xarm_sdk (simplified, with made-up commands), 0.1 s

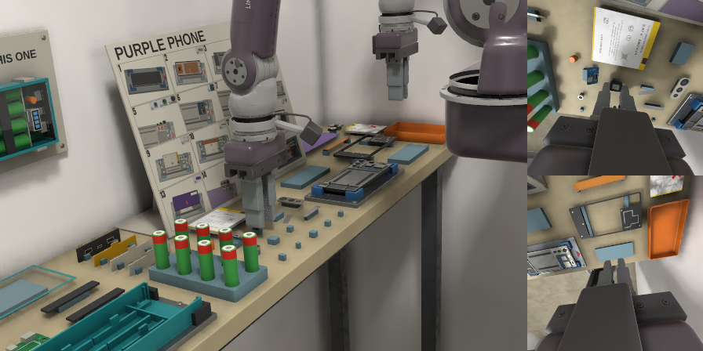R 371 -256 126, -1 0 -100, 0 -100 0, 12. L 400 201 31, 1 0 -100, 0 -100 0, 20. Base. Camera -137 954 394, 54 -78 -31, -83 -55 -7
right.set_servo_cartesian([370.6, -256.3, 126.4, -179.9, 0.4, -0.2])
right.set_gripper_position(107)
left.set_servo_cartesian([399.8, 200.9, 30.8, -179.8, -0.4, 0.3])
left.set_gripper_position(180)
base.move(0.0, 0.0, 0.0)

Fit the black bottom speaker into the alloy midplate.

right.set_servo_cartesian([370.3, -256.4, 126.5, -179.9, 0.3, -0.2])
left.set_servo_cartesian([399.4, 197.9, 46.0, -179.8, -0.4, 0.3])
left.set_gripper_position(109)
base.move(0.1, 0.2, 0.0)
